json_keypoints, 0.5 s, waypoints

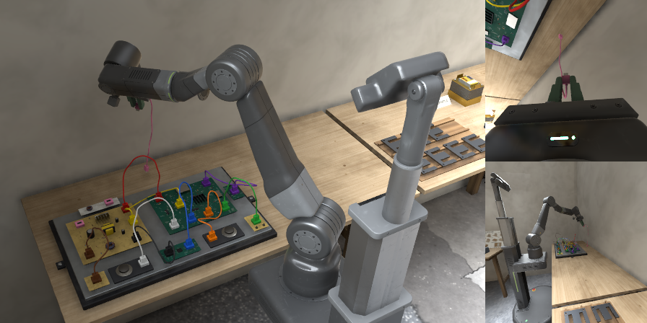R 664 228 312, 40 -24 -89, 70 70 13, 15. Base. Camera -741 671 1206, 69 -39 -61, -48 -88 2
{"arm": {"points": [615.8, 256.6, 418.7, 651.4, 216.0, 310.2, 675.8, 240.6, 314.6]}, "base": [0.0, 0.0, 0.000]}

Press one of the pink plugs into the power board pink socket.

{"arm": {"points": [596.9, 277.6, 375.1, 644.2, 221.2, 279.8, 656.9, 236.6, 279.1]}, "base": [-0.1, -0.7, 0.000]}
